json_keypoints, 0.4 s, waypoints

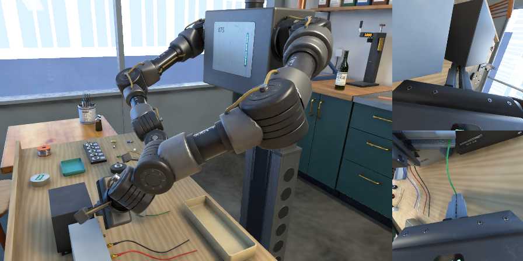R 531 153 25, 51 55 -66, 31 -83 -46, 1. L 637 154 73, 18 -76 -62, -3 -64 77, 7. Base. Camera 758 803 512, -49 -80 -34, -86 52 2
{"right": {"points": [469.7, 86.9, 105.0, 527.3, 161.7, 30.2, 533.7, 144.2, 20.6]}, "left": {"points": [615.5, 245.8, 147.1, 636.9, 145.6, 83.1, 637.7, 163.1, 61.9]}, "base": [0.0, 0.0, 0.000]}

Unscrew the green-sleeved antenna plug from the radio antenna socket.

{"right": {"points": [468.4, 86.2, 104.5, 526.9, 160.8, 30.3, 533.2, 144.1, 21.2]}, "left": {"points": [612.8, 204.4, 176.0, 634.7, 130.7, 81.4, 636.4, 168.4, 62.0]}, "base": [0.0, 0.0, 0.001]}
